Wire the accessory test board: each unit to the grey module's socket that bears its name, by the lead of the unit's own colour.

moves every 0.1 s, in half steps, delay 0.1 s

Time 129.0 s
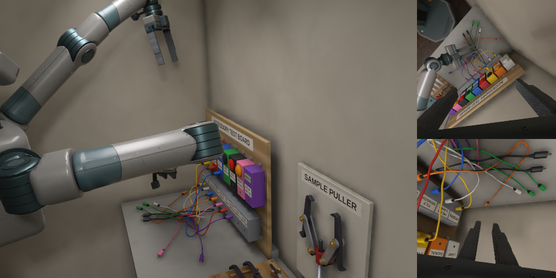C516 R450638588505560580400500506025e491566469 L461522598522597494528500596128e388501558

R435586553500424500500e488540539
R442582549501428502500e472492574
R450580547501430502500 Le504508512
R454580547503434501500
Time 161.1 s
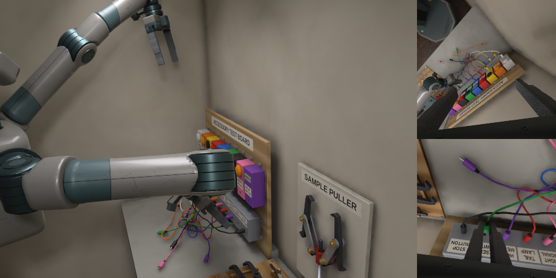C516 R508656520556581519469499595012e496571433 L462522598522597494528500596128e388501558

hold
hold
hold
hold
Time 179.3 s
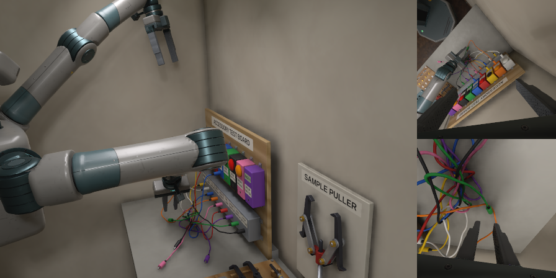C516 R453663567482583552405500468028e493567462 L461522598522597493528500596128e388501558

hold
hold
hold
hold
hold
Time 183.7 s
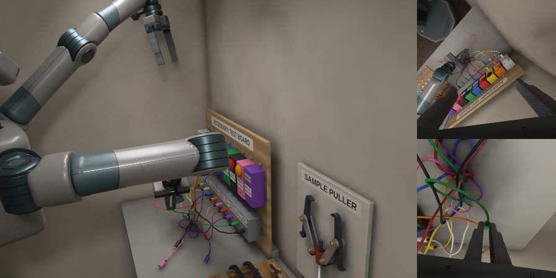C516 R454658565486581557403500475012e494568457 L461522598522597494528500596128e388501558

R522462478505534502500
R534444470509550500500
R545428460511564499500
R552420456513570498500
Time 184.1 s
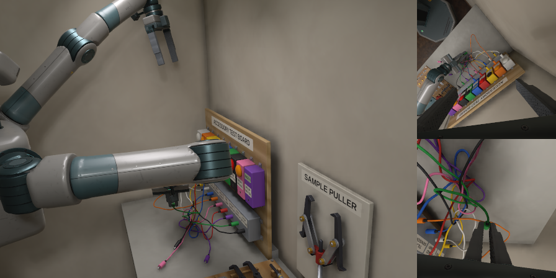C516 R458652561497579561400500495012e496570450 L461522598522597493528500596128e388501558

R557416454514574497500
R561416452514574497500e499494480
R563418451513576496500
R566418449513574494500
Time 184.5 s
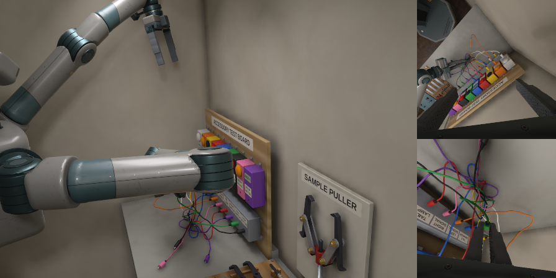C516 R469637552528574562409500542012e496572442 L461522598522597494528500596128e388501559

R567424451513574489500
R569432454512572487500
R567450464510570488500
R571464476508566489500
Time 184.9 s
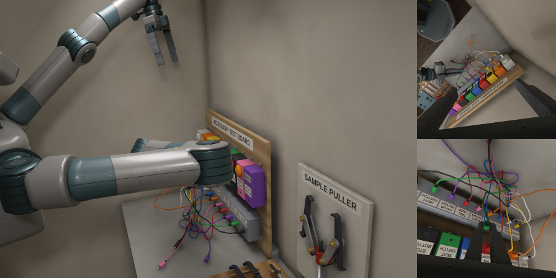C516 R480627545552568551430500571012e496569444 L461522598522597494528500596128e388501559

R582474486506564490500
R590478493504560489500
R580484498503546492500
R559492502501530493500
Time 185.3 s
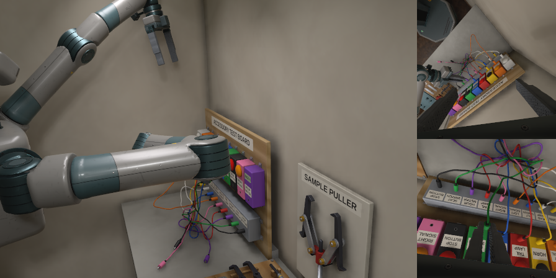C516 R496623543572563529463500593012e495569455 L461522598522597494528500596128e388501558

R533498504
R514498502
hold
R497498499
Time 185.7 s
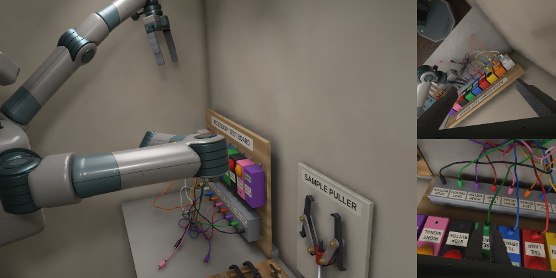C516 R501622543575561524469500595012e495569456 L461522598522597494528500596128e388501558

hold
hold
R506500504
R516502505
R522502509
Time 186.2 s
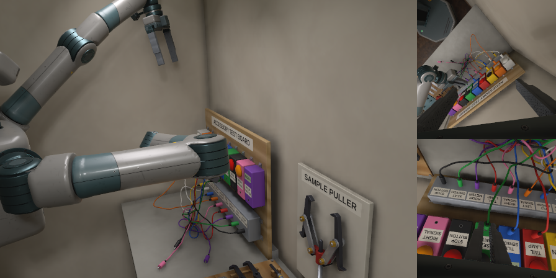C516 R502623544575562525469500595012e495569456 L461522598522597494528500596128e388501558

R522500509
R520498508
R520496508
R521496507
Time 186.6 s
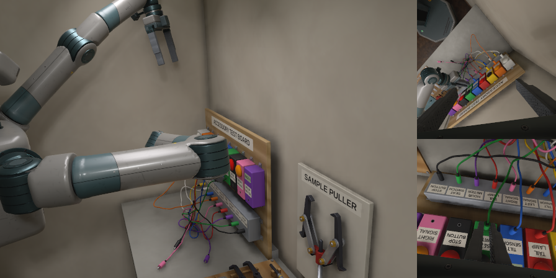C516 R505623545575562524469500595012e495569455 L461522598522597494528500596128e388501558

R527496509
R524500508
R519500506
R506500504
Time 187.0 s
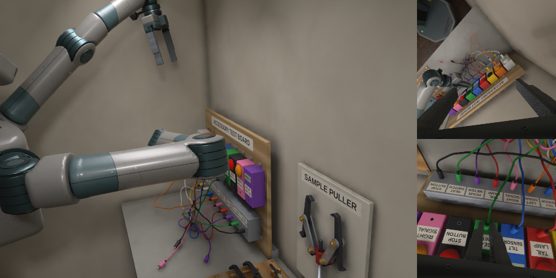C516 R507623546574563524469500595012e495569455 L461522598522597494528500596128e388502559

R495498498
R493498499
hold
hold
